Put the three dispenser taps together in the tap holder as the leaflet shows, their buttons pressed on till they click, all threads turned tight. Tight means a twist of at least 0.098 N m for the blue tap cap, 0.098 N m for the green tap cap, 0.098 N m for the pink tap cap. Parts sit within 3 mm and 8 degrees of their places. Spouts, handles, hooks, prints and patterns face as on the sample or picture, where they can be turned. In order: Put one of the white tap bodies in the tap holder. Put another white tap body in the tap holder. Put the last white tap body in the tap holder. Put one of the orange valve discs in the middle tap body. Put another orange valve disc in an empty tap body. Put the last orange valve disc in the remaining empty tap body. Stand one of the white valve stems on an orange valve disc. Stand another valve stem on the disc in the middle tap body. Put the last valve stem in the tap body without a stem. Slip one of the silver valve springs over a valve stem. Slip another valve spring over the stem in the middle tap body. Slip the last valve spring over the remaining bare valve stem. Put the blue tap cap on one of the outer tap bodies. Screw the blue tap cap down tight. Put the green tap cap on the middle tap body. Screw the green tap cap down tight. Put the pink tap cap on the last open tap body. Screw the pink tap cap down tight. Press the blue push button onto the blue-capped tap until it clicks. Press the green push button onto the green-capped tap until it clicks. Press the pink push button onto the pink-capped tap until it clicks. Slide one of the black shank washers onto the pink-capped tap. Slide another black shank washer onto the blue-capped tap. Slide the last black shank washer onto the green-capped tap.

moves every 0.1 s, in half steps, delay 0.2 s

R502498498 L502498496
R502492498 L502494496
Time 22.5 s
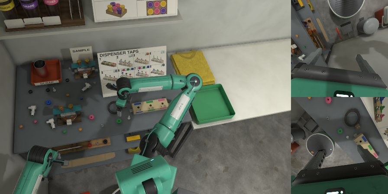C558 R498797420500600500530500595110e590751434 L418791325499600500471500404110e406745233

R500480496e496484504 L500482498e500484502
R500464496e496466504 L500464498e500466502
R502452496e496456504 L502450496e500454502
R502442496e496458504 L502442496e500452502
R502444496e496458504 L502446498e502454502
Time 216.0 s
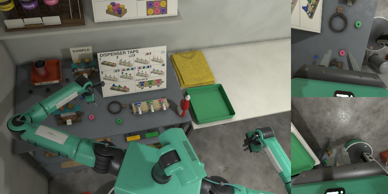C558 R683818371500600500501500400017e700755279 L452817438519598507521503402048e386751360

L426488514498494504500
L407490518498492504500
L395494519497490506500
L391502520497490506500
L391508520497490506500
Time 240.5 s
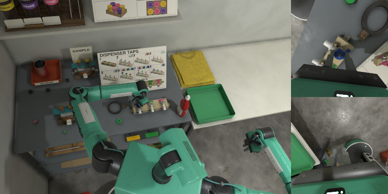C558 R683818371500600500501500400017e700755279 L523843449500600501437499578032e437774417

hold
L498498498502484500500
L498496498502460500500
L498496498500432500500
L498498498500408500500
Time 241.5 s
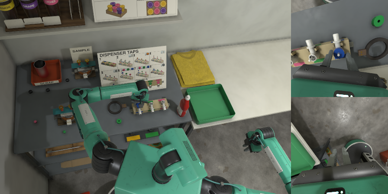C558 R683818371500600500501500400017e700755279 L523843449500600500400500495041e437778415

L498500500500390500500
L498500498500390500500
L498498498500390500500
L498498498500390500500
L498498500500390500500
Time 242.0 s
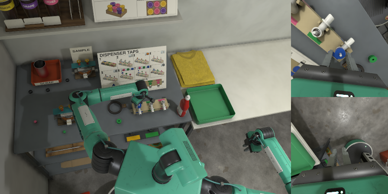C558 R683818371500600500501500400017e700755279 L523843449500600500450500413041e437782414

L498498500502390500500
L498500498502390500500
L498500498500392500500
L498498498500390500500
L498498500500390500500e504514496
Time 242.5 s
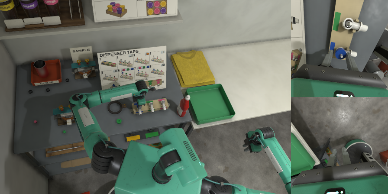C558 R683818371500600500501500400017e700755279 L523843449499600501545501411041e438787412

L498498498500390500500
L498500498500390500500
L498498498500390500500
L498498500500392500500
L498498500502390500500
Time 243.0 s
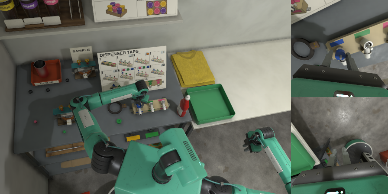C558 R683818371500600500501500400017e700755279 L523843449499600500599501489041e438792411

L498500500502390500500
L498500498500390500500
L498498498500390500500
L498498498500390500496
L498500498500404498500
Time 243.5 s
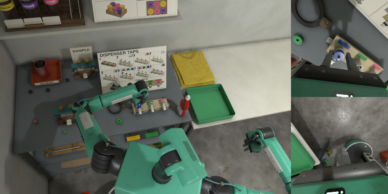C558 R683818371500600500501500400017e700755279 L523843449499600501563500577041e440798408

L498500500500426500500
L498498500500454500500
hold
L498498498500496500500
L498498498500500500496
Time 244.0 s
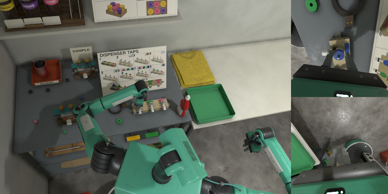C558 R683818371500600500501500400017e700755279 L523843449500600500502500600037e442802406

hold
L496500498500500500494
hold
hold
L498500500
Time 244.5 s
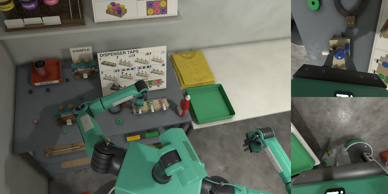C558 R683818371500600500501500400017e700755279 L523843449499600500501500600033e442802406

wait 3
L498500498500516500500
L498500498500540500500
L496502500500564500500
L496502500500582500500
L496502500500592500500
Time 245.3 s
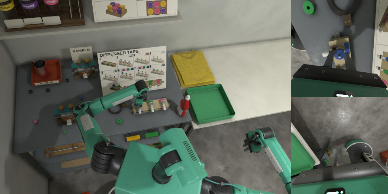C558 R683818371500600500501500400017e700755279 L523843449499600500527500596033e441800407

L498502498500596500500
L498502498500596500500
L498502498500596500500
L496502498500596500500
L496502498500596500500
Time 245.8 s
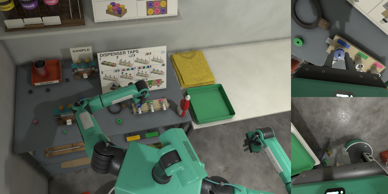C558 R683818371500600500501500400017e700755279 L524843449499600500590501544033e440795410

L496502498500596500500
L496502500500596500500
L496502500500596500500
L496502498500594500500
L498502498500594500500
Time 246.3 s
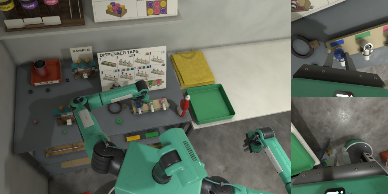C558 R683818371500600500501500400017e700755279 L523843449499600501592501460033e438790412

L498502498500596500500
L496502498500596500500
L496502498500596500500
L496502498500596500500
L498502498500596500500
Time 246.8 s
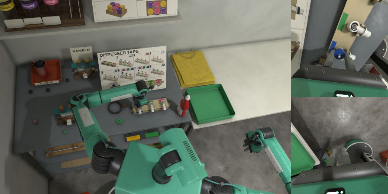C558 R683818371500600500501500400017e700755279 L523843449499600501529501404033e437785413

L498502500500596500500
L498502498500596500500
L496502498500596500500
L496502498500596500500
L496502500500596500500
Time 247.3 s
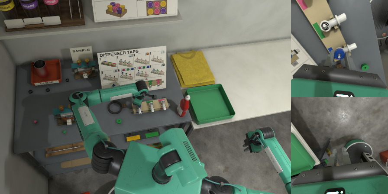C558 R683818371500600500501500400017e700755279 L523843449500600501446501416033e437782414

L498502500500596500500
L498502500500596500500
L498500498500596500500
L496502498500596500500
L496502498500596500500
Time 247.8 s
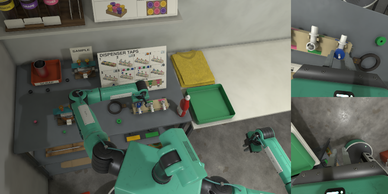C558 R683818371500600500501500400017e700755279 L523843449500600501401500486033e437778415

L496502498500596500500
L498502498500594500500
L498502498500584500500
L498502498500568500500
L498502500500542500500
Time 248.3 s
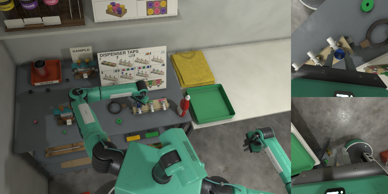C558 R683818371500600500501500400017e700755279 L523843449500600501423500564033e437775416

L496502500500518500500
hold
hold
L498498500500500500500
hold
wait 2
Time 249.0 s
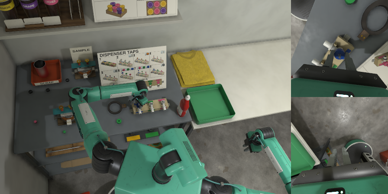C558 R683818371500600500501500400017e700755279 L523843449500600500438500578033e437775416

hold
L498498498500500500510
L498498498500500500509
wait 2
L496500498500486500500
L496500498500462500500
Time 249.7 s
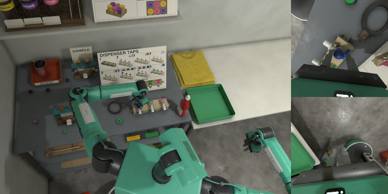C558 R683818371500600500501500400017e700755279 L523843449500600500438500578042e437775416

L498498498500434500500
L498496500500410500500
L498496500500396500500
L498498498500390500500
L498498498500390500500
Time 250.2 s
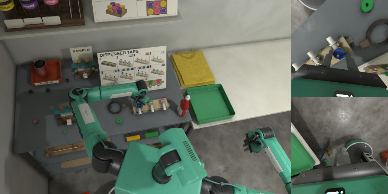C558 R683818371500600500501500400017e700755279 L523843449500600500407500536042e437777416

L498498498500390500500
L498498500500390500500
L498498498500390500500
L498500498500392500500
L498500498502392500500
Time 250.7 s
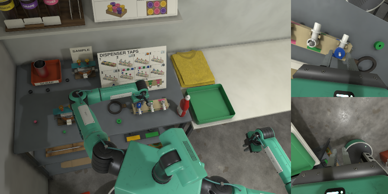C558 R683818371500600500501500400017e700755279 L523842449500600500419500441042e437781414

L498498500502390500500
L498498498500390500500
L500498498500390500500
L498500498500390500500
L498498500500390500500
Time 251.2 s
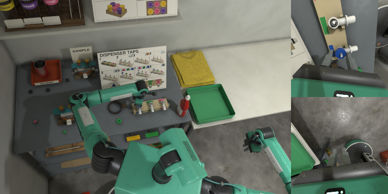C558 R683818371500600500501500400017e700755279 L523842449499600500505500400042e438786413

L498498500500390498500
L498498500500390500500
L496500498500390500500
L498498498502390500500
L498500498500390500500
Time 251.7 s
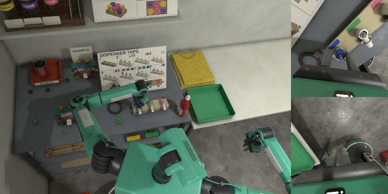C558 R683818371500600500501500400017e700755279 L523842449500600500587500450042e438791411

L498498500500390500500
L498500500500390500500
L498498498500392500500
L498500498500392500500
L498498498500390500500
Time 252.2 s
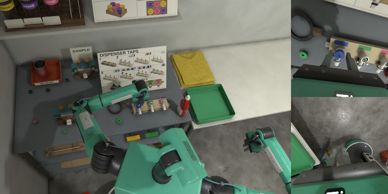C558 R683818371500600500501500400017e700755279 L523843449500600500589500545042e440797408

L498498498500390500500
L498498500500402500496
L498500500500422500500
L498500498500450500500
L498498498500478500500
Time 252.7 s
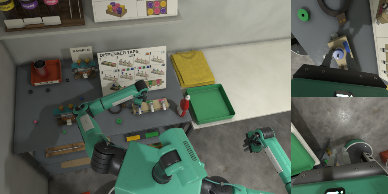C558 R683818371500600500501500400017e700755279 L523842449500600500517500599038e442803406

hold
hold
L498500500500500500496
hold
L498498498500500500495
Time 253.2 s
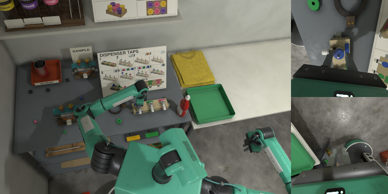C558 R683818371500600500501500400017e700755279 L523842449499600500501500600038e443804405

hold
hold
hold
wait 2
L498500500500514500500
L498502500500536500500
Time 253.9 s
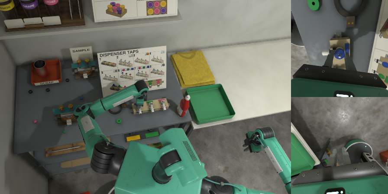C558 R683818371500600500501500400017e700755279 L523842449499600500501500600033e443804405

L498502498500562500500
L498502498500580498500
L498504498500592500500
L496504498500596500500
L496502498500596500500
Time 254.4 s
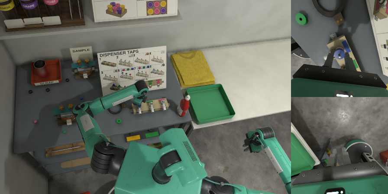C558 R683818371500600500501500400017e700755279 L523843449499600500555500584033e441800407

L496502498500596500500
L498502498500596500500
L496502498500596500500
L496502500500596500500
L496504500500594500500
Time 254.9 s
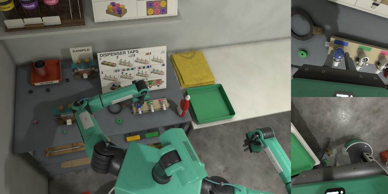C558 R683818371500600500501500400017e700755279 L523843449499600501599501512033e439794410

L496502498500594500500
L496502498500596500500
L496502498500596500500
L496502498500596500500
L496502500500596500500
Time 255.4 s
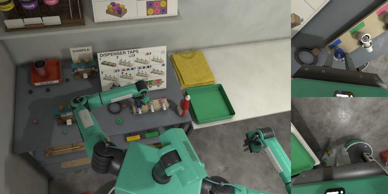C558 R683818371500600500501500400017e700755279 L523843449499600501574501432033e438789412

L496502500500596500500
L496502498500594500500
L496502498500594500500
L496502498500596500500
L496502498500596500500
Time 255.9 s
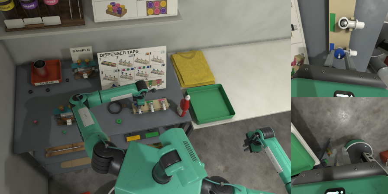C558 R683818371500600500501500400017e700755279 L523843449500600501497501400033e437785413

L496502498500596500500
L498502498500596500500
L498502498500596500500
L496502500500596500500
L494502499500596502500
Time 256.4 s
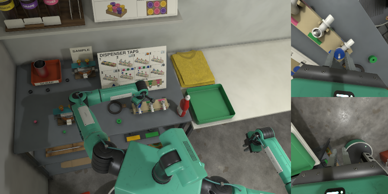C558 R683818371500600500501500400017e700755279 L524843449500600501422501438033e437781414

L494502499500588502500
L498498498500472500500
hold
L498498496500466498500
hold
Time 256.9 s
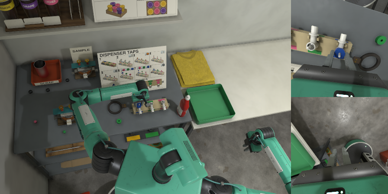C558 R683818371500600500501500400017e700755279 L523843449499600501410500457033e437780415

hold
L500500498500510500500
L502502496500534500500
L500504496498552500500
L500506496498556500500
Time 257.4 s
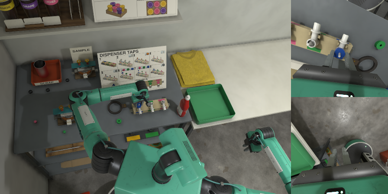C558 R683818371500600500501500400017e700755279 L524843449500600501406500467033e437780415

L500506496498548500500
L498504496500536500500
L498504496500524498500
L498504498
hold
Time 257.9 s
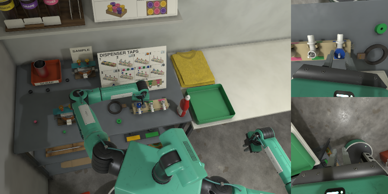C558 R683818371500600500501500400017e700755279 L524843449500600501400500502034e437779415

hold
L498498500500500500500
hold
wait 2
L498502498500496498510
L498504498500492498508
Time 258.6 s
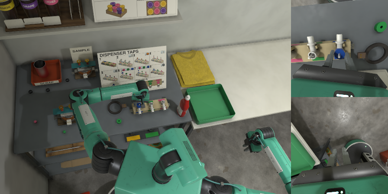C558 R683818371500600500501500400017e700755279 L524843449500600500400500502033e437779415

hold
hold
hold
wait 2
L496488498
L496476498
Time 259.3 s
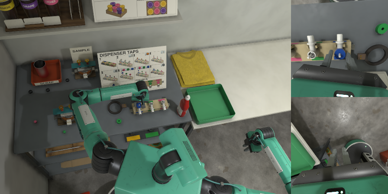C558 R683818371500600500501500400017e700755279 L524844449500600500400500499041e437779415

L494460497
L489454491500500500507
L463470470
L437492449500502500500
L420508439
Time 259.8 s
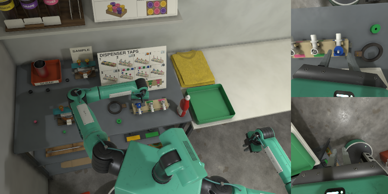C558 R683818371500600500501500400017e700755279 L521836446500600500400500499048e433776414

L418514437498502500500
L420518437498502500500
L424518439498504500500
L433518446
L444520456
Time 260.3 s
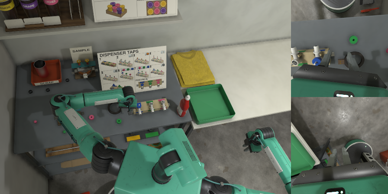C558 R683818371500600500501500400017e700755279 L501839431501600500400501501048e413773400

L461524470
L476528481
L489522491
L496514496500502500500
L500506498
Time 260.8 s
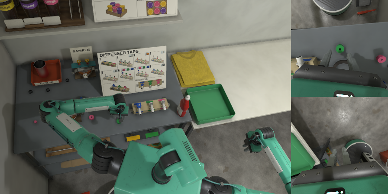C558 R683818371500600500501500400017e700755279 L492845424500600500400500502048e406772392

hold
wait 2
L498506500
L496516502
L496526504500500502500
L498532504
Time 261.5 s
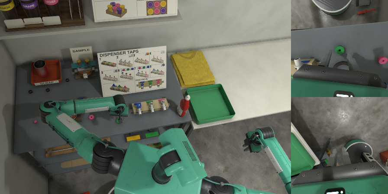C558 R683818371500600500501500400017e700755279 L492847424500600500400500503048e406773392

L500530500
L498524500
L498516498
L498512498
L500508498
